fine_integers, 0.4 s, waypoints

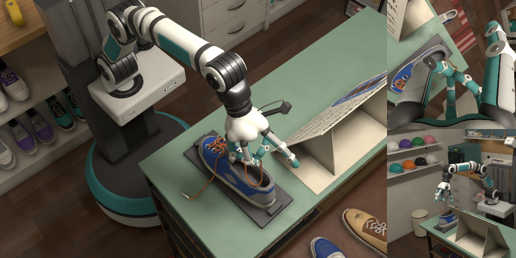R 743 -8 232, 42 0 -91, 0 -100 0, 3, tips 0 -8 133, 93 -31 143, 6 7 134, -7 7 134, -94 -31 143. Base. Camera 1087 -420 1114, -48 33 -81, 66 75 -8
74316,-782,23167,-30672,-58,-6755,256,0,-821,13315,9348,-3077,14285,646,730,13390,-676,719,13392,-9437,-3096,14276,0,0,0

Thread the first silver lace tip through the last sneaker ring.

73164,562,21522,-30754,-54,-6297,0,0,-452,13063,9337,-3083,14292,260,346,13044,-263,342,13045,-9423,-3100,14285,8,-6,-3
